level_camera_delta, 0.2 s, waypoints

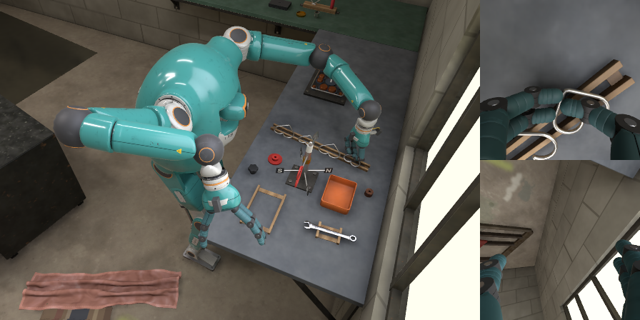R -1 802 445, 24 85 -47, 95 -30 -5, 126, tips 0 -75 146, 12 74 147, -12 74 147. L 463 1062 958, 0 100 1, 21 1 -98, 0, tips 0 9 129, 12 -5 130, -12 -12 129. Base. Camera 1075, 2 75 66, 100 -2 0

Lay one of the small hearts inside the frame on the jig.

R500500501m500500500 L500490500499501499501t500497499i500504499m500501500 B500500500
